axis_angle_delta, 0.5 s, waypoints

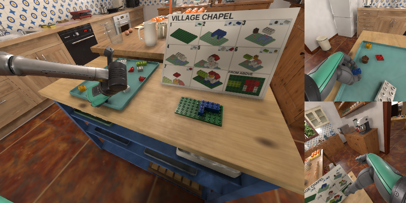R 467 -318 424, 72 43 -54, 50 -86 -1, 96, tips 15 -12 123, 21 106 124, 4 106 125, -13 107 122, -28 104 102. L 524 352 30, 52 27 -81, 46 -89 0, 12, tips 15 -28 125, 16 -65 126, 6 -44 74, -10 -40 66, -22 -39 59. Base. Head 16 26. Camera 229 25 336, 68 25 -69, 26 -96 -9

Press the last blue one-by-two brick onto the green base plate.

right position: 0.0 0.0 0.0
left position: -0.1 -0.1 -0.3; rotation: -0.68 -0.48 -0.56 0.1; gripper: 0.2; thumb: 0.0 -0.8 0.0; index: 0.0 0.7 0.0; middle: 0.0 0.0 0.1; ring: 0.0 0.0 -0.1; little: 0.0 0.0 0.0
base: 0.0 0.0 0.0
head: -0.1 0.1
